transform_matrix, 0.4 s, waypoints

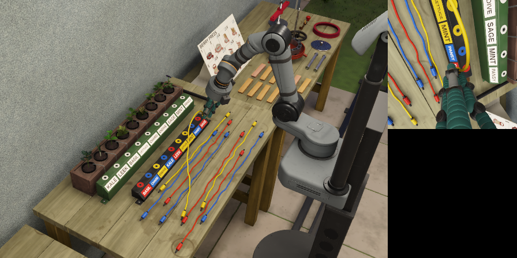R 558 -26 139, 29 -2 -96, 85 47 25, 16. Base. Camera -121 1398 1417, 35 -67 -66, -87 -49 3
matrix: -0.441 0.848 0.294 0.558 0.885 0.466 -0.019 -0.026 -0.153 0.251 -0.956 0.139; gripper: 0.016
base: 0.000 0.000 0.000

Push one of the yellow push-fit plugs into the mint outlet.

matrix: -0.275 0.881 0.385 0.595 0.957 0.212 0.198 0.016 0.093 0.423 -0.901 0.130; gripper: 0.006
